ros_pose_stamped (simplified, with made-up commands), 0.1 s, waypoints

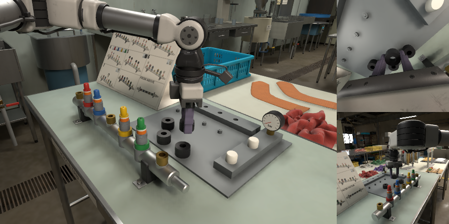R 686 -55 64, 0 0 -100, -73 -68 0, 37. Base. Camera 262 -335 351, 70 56 -45, 63 -78 1
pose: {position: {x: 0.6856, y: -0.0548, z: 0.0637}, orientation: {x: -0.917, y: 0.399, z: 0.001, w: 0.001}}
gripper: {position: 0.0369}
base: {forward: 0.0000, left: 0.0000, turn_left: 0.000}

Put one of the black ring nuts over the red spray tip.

pose: {position: {x: 0.6697, y: -0.0031, z: 0.0948}, orientation: {x: -0.991, y: 0.134, z: 0.005, w: 0.000}}
gripper: {position: 0.0239}
base: {forward: -0.0002, left: 0.0002, turn_left: 0.000}
